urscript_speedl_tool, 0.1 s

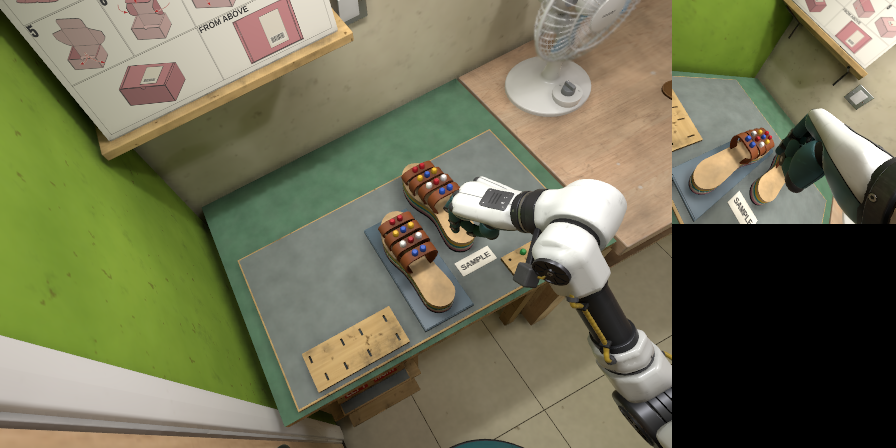R 97 661 333, -21 96 16, -79 -27 56, 0, tips 21 44 80, 17 48 125, 6 43 75, -10 40 66, -22 39 60. Base. Camera 896, -15 87 47, 99 17 0

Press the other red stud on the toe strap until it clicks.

speedl(in_tool([0.005, -0.116, -0.082, 0.00, 0.00, 0.00]), a=5)
rq_move(255)
set_thumb([0.000, 0.000, 0.000])
set_index([0.000, 0.000, 0.000])
set_middle([0.000, 0.000, 0.000])
set_ring([0.000, 0.000, 0.000])
set_little([0.000, 0.000, 0.000])
set_base([0.000, 0.000, 0.00])
